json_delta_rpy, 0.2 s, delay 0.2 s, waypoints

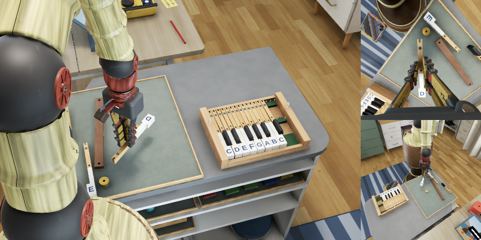R 453 -45 846, -1 2 -100, 50 87 1, 12. Base. Camera -278 -196 1754, 66 1 -75, 2 -100 1

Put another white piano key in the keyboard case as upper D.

{"arm": {"position": {"x": 46.2, "y": -114.2, "z": -0.9}, "rotation": {"roll": -1.1, "pitch": 0.2, "yaw": -34.7}, "grip": 0.00}}
